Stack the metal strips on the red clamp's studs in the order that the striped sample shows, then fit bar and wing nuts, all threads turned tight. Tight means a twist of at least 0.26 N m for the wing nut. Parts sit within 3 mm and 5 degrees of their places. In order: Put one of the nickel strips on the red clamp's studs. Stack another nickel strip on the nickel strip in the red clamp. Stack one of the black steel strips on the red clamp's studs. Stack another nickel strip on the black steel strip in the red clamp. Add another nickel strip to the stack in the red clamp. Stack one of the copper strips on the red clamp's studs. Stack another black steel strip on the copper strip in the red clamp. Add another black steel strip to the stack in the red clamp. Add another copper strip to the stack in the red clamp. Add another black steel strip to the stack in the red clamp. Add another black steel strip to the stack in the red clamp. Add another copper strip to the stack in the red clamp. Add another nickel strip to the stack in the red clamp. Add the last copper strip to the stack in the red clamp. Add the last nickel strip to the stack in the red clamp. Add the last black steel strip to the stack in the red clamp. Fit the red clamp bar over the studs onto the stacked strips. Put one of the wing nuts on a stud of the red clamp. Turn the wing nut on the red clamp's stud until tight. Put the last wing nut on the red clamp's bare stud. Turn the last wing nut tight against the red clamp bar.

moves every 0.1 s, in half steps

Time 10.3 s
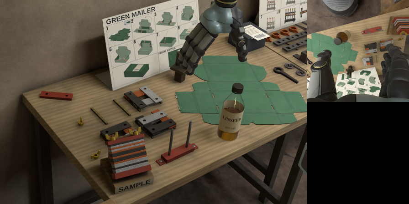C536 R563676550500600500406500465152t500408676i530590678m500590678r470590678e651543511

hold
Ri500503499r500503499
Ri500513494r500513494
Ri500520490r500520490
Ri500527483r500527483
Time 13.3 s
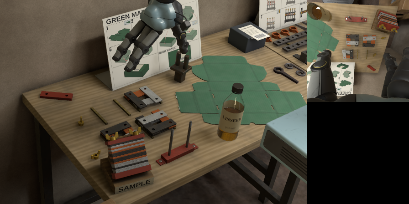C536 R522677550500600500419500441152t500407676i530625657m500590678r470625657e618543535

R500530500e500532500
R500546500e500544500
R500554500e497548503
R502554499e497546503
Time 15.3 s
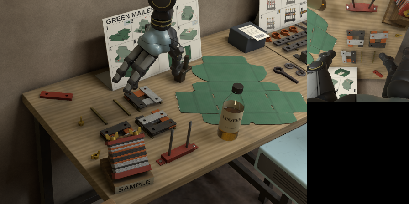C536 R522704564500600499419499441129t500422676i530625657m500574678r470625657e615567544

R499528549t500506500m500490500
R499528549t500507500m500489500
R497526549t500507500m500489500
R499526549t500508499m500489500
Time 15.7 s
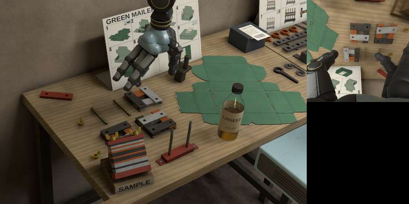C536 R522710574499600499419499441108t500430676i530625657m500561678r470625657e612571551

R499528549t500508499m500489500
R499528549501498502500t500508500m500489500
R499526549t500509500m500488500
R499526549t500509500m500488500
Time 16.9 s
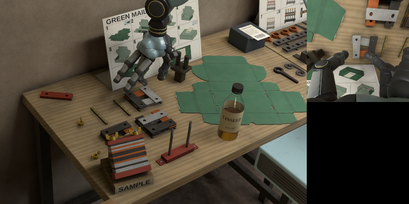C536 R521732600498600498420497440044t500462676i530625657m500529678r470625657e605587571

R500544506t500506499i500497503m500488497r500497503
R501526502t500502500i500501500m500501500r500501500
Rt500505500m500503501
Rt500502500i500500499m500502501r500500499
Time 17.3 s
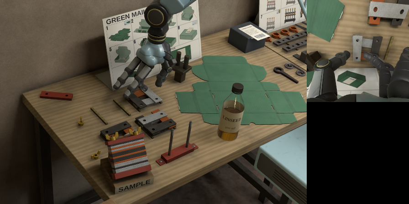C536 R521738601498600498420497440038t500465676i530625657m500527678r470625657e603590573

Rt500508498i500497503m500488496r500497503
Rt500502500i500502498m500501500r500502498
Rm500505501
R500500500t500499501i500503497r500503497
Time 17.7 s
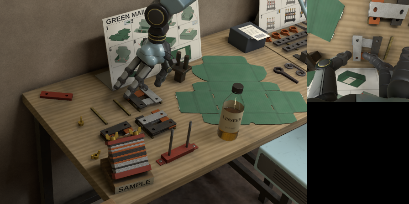C536 R521738601497600498420497440031t500469675i530623659m500523677r470623659e603589573

hold
R500504500
R503518501
R503534501498498501500
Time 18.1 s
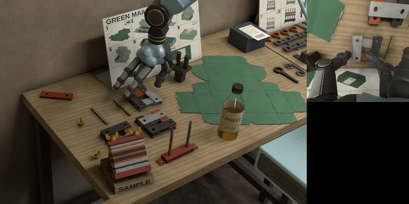C536 R521739601497600498420497440037t500468676i530625657m500529678r470625657e602590574

R503538501
R503532501t500502500m500499500
R500518500t500505500m500495500
R500508500t500508500m500492500
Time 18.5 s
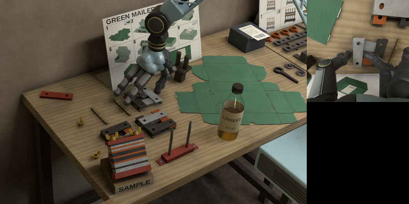C536 R521746601497600497420496440034t500470676i530625657m500527678r470625657e600594576

R500502500t500501500m500499500
Rt500507498i500497503m500490497r500497503
R500502500t500517493i500493506m500474489r500493506
Rt500527488i500493506m500460480r500493506
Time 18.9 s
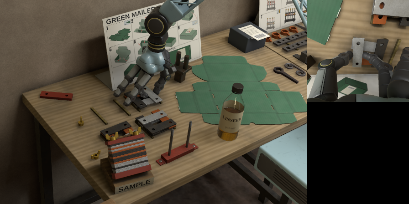C536 R521746601497600497420496440025t500474675i530622659m500522677r470622659e600594576

Rt500527488i500492506m500460479r500492506
Rt500528488i500492506m500460479r500492506
R500496500i500492506r500492506
R500476500500496500500i500492505r500492505
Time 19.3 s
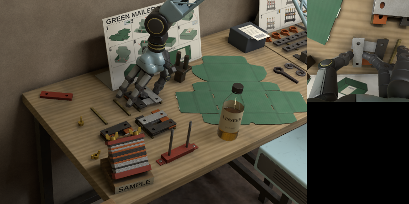C536 R521746601497600497420496440023t500476675i530612667m500522677r470612667e600594576

R502452499500488500500i500492505r500492505
R504422492501470502500i500492505r500492505
R505404484501452502500i500492505r500492505
R512406460500442500500
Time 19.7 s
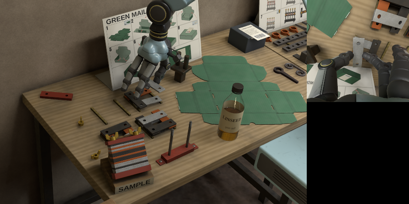C536 R522732600497600497434496425023t500476675i530603673m500522677r470603673e608587574

R519422437499438498500
R527448414499440498500
R529466400499444498500
R531478395499448498500
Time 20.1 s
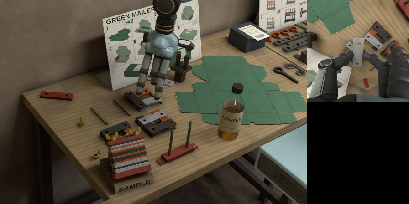C536 R527720584499600497472497404023t500476675i530600675m500522677r470600675e616578566

R531480395500448500500
R533480395498448501500
R533480395497448499500
R533480395497450499500
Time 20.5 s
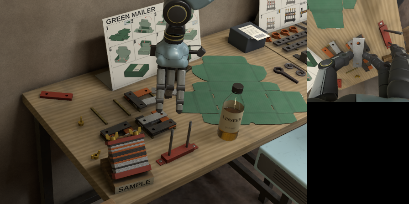C536 R533715562500600497510497401023t500476675i530600675m500522677r470599675e622571558

R531482393499448498500
R531486395499446498500
R530494404497448499500
R521514434497456499500
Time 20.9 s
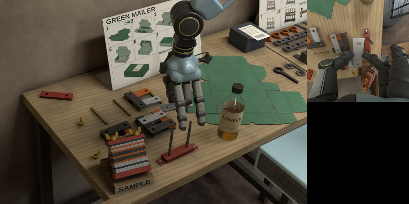C536 R539713540501600498546497411023t500476675i530599675m500522677r470599675e625566551

R512530465497466499500
R502526487497480499500
R501510496
hold
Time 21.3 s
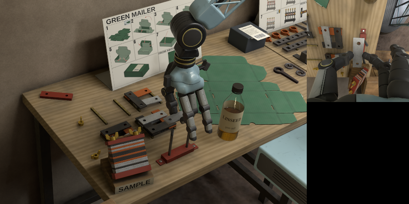C536 R541717535502600497560496420023t500476675i530599675m500522677r470599675e623568553

hold
hold
hold
hold
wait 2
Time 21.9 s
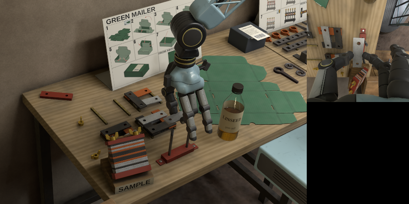C536 R541717535502600497560496420023t500476675i530599675m500522677r470599675e623568553

R505500484
R510502467
R512506465502500499500
R509510476
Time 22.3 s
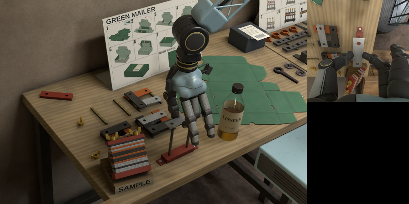C536 R542718530502600497560497420023t500476675i530599675m500522677r470599675e622567551

R505512488
R503512495
hold
hold
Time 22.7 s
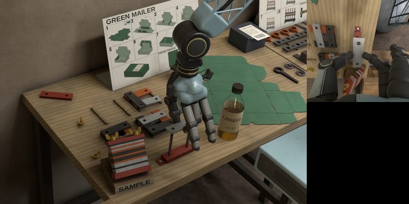C536 R543720528503600498560497420023t500476675i530599675m500522677r470599675e620568551

hold
R500522500
R500548500
R498568501
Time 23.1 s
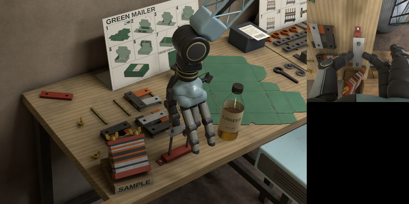C536 R543725528503600497560496420023t500476675i530599675m500522677r470599675e616570553

R500572500
R502572499
R500568500
R500552500
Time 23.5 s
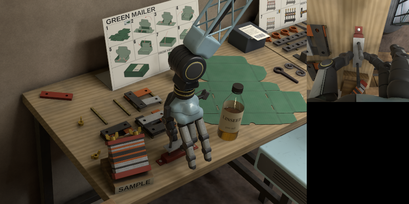C536 R543740528503600497560496420023t500476675i530599675m500522677r470599675e604577557

R502534499t500520492m500468486
R503516501t500507498m500489497
Rt500499500m500499500
Rm500500499
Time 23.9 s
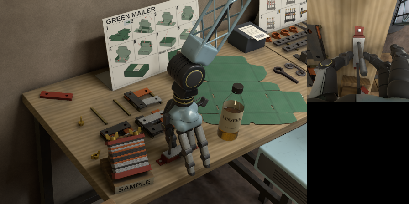C536 R543745528503600497560496420025t500475675i530599675m500523678r470599675e601580557

R500500500t500499500
Rm500500499
Rt500498500m500502500
R500496500t500497499m500502500
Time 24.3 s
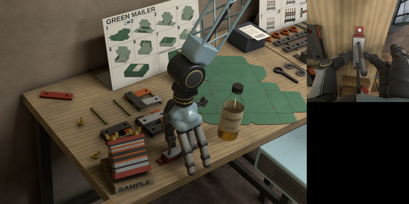C536 R543745528503600498560496420029t500473675i530599675m500525677r470599675e600580557

R500478500m500502500
R500456500t500499500i500507496m500502500r500507496
R502426499t500499501i500514491r500514491
R501406502t500498501i500519487m500502501r500519487
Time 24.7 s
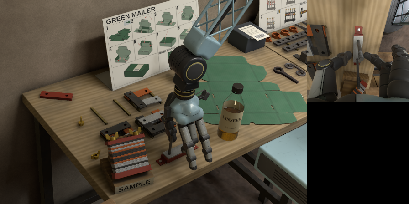C536 R543736528502600498560497420033t500471675i530606671m500527677r470606671e608575556

R501396502
R498396507i500511491r500511491e579462477
R487408525i500507494r500507494
R472428551i500505496r500505496
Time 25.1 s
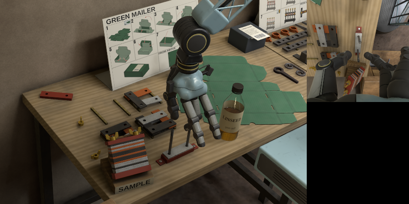C536 R542715530502600498560497420036t500469675i530622659m500529678r470622659e623567550

R461466574
R453500587
R451524594500502500500
R451530594
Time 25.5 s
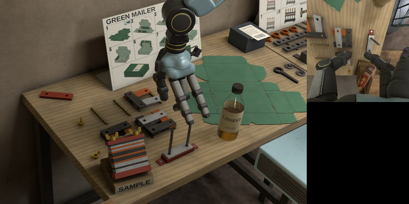C536 R533713548503600497560496420036t500469675i530625657m500529678r470625657e622572560

R454540586
R458554579
R467574561
R478586541501502502500
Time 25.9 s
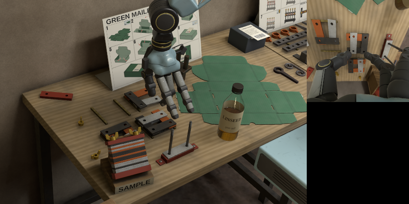C536 R525721563503600497559496420036t500469675i530624657m500529678r470624657e614583572

R488576521
R496556508
R500530500
hold
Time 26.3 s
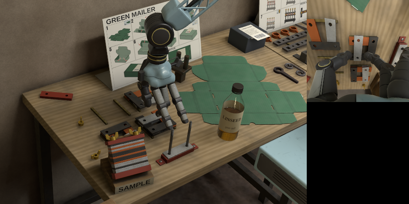C536 R523736567502600497559496419036t500469675i530624657m500529678r470624657e608590577

hold
hold
hold
R502520499
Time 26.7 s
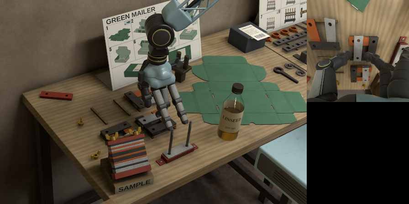C536 R523736567502600497559497419036t500469675i530624657m500529678r470624657e608590577

R503536501
R503540501
R500530500t500501500m500498500
R502518499t500504500m500495500
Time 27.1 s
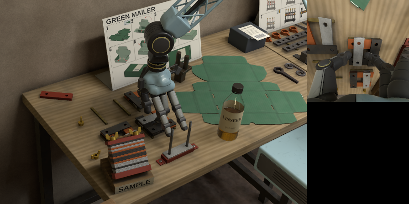C536 R523743567502600497559496419036t500469675i530624657m500528678r470624657e605593579

R502510499t500508500m500492500
Rt500509500m500495500
R501500497t500502500m500495499
Rt500511496i500497502m500479492r500497502
